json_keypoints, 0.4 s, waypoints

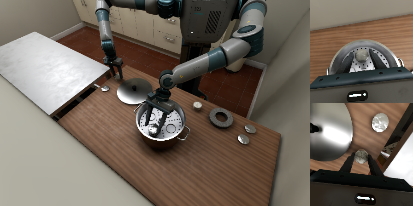R 276 -591 835, 0 0 -100, -18 -98 0, 51. L 731 -232 943, 46 -21 -86, -43 -90 -1, 63. Base. Camera 1054 -147 1586, -59 -12 -80, -16 99 -4
{"right": {"points": [276.0, -591.8, 954.9, 282.3, -556.3, 835.0, 269.6, -626.4, 834.8]}, "left": {"points": [676.1, -206.7, 1046.9, 713.1, -269.6, 943.0, 748.7, -194.5, 943.4]}, "base": [0.0, 0.0, 0.000]}

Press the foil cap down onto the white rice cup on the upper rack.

{"right": {"points": [276.0, -591.6, 954.7, 282.1, -557.2, 834.8, 269.7, -625.4, 834.6]}, "left": {"points": [677.1, -207.0, 1052.7, 714.0, -269.8, 948.7, 749.5, -194.7, 949.1]}, "base": [-0.1, 0.0, 0.000]}
